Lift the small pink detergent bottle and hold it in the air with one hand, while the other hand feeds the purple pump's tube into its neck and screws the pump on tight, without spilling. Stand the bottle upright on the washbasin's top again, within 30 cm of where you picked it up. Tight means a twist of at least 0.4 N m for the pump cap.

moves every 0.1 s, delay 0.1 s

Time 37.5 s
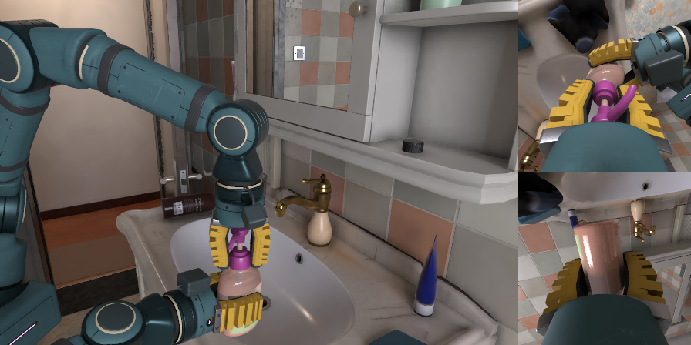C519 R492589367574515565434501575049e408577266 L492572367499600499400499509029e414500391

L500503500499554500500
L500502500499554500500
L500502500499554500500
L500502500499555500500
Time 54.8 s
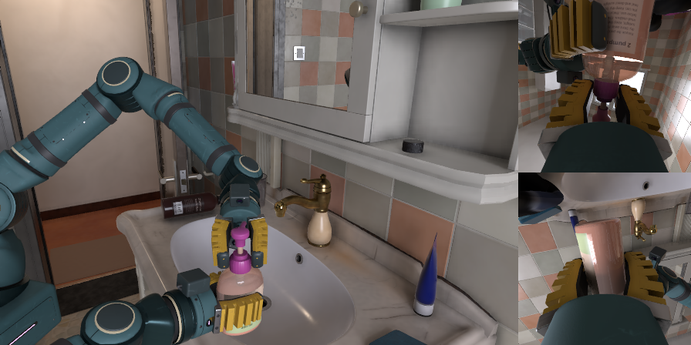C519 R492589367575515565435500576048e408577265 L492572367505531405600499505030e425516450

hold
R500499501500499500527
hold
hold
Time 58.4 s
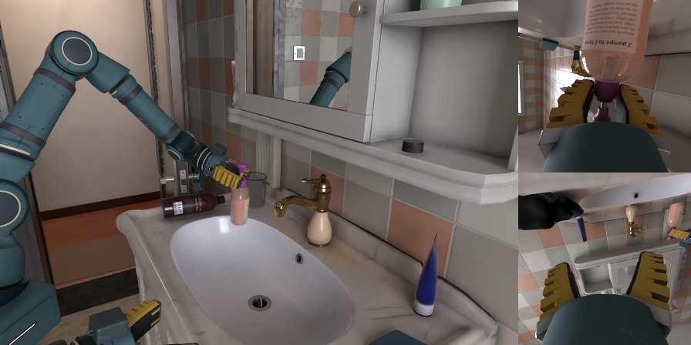C519 R470590348574515565434500575077e385578247 L487579479588537470533497594030e390501464

L546509527497494496500
L547508525499497498500
L549509524
L543509519
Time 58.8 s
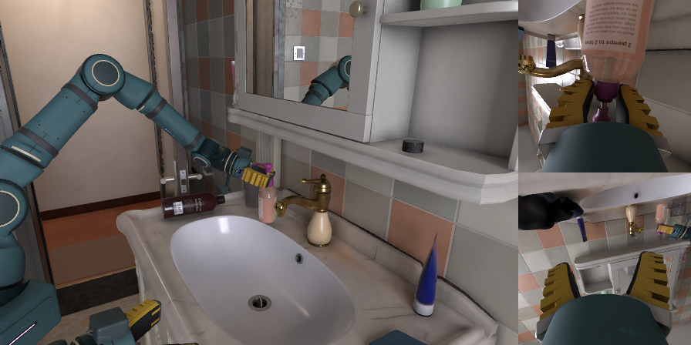C519 R470590348574515565434500575077e385578247 L509584492592532476526499597030e404517473

L535509514
L524509509
L513509503
L504507500
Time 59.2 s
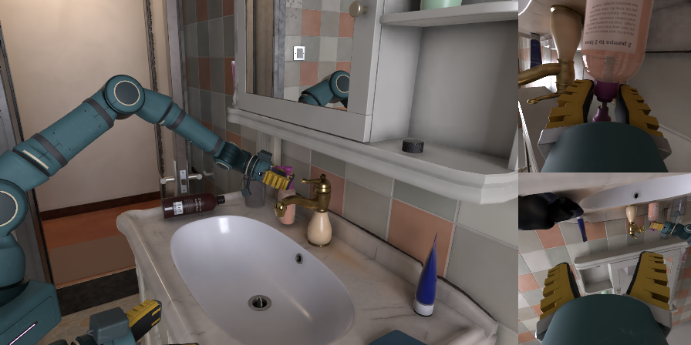C519 R470590348574515565434500575077e385578247 L519588497592532476526499597030e411525475

L501503499
hold
L500502500
hold
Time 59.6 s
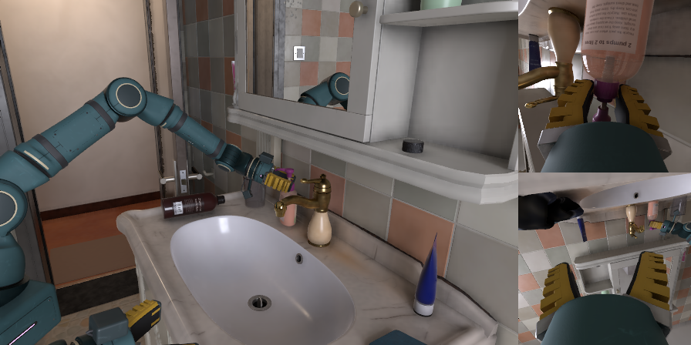C519 R470590348574515565434500575077e385578247 L520589496592532476526498597030e412527476

hold
L500502500500500501525
hold
hold
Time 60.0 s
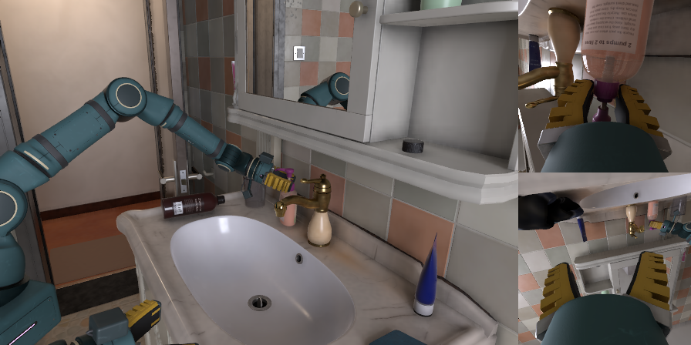C519 R470590348574515565434500575077e385578247 L520589496592532476526498597030e412527476

hold
hold
hold
hold
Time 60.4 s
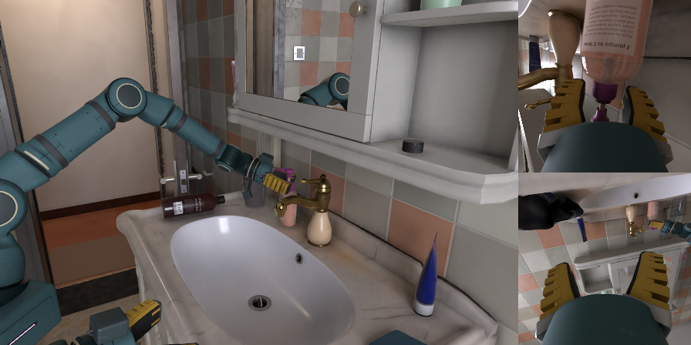C519 R470590348574515565434500575077e385578247 L520590497592532476526499597052e412527476

hold
L497500501
L492499502
L484499503
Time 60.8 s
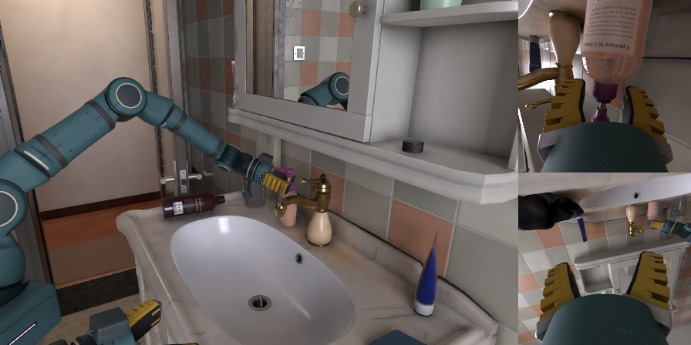C519 R470590348574515565434500575077e385578247 L518589497592533476526499597052e411526476

L476498505
L468498502
L462496496
L458495490
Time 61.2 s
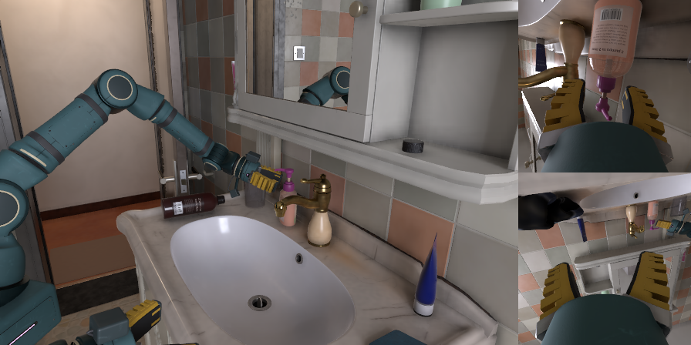C519 R470590348574515565434500575077e385578247 L506589497592532477525499597052e404519476

L457495488
L463496489
L474497491
L485499494
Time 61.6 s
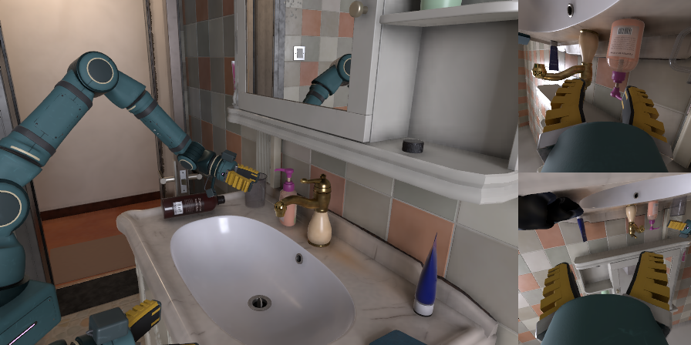C519 R470590348574515565434500575077e385578247 L491587493592532477525498597052e397512473

L492500497
hold
hold
hold
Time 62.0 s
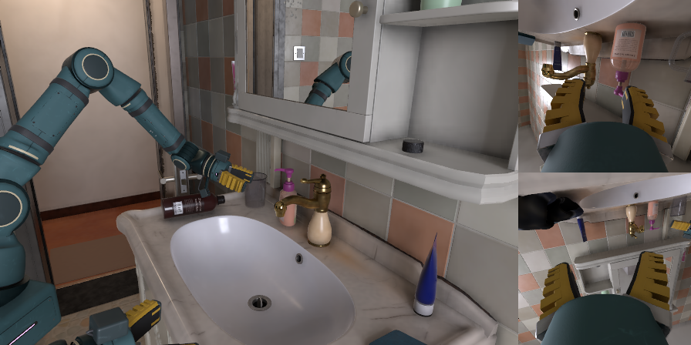C519 R470590348574515565434500575077e385578247 L488586492592532476525499597052e394509472

L500500500
hold
hold
hold
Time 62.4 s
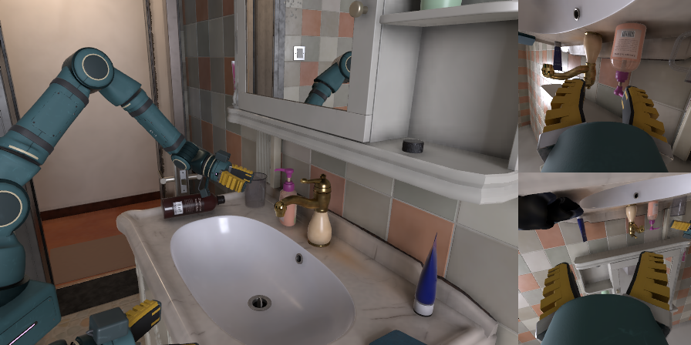C519 R470590348574515565434500575077e385578247 L488586492592532476526499597052e395509472

hold
hold
hold
hold
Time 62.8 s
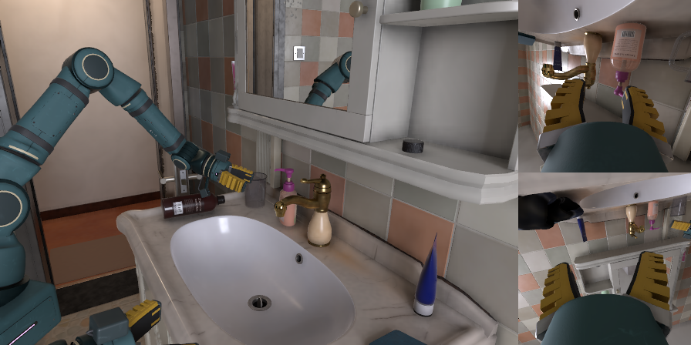C519 R470590348574515565434500575077e385578247 L488586492592532476526499597052e395509472

done
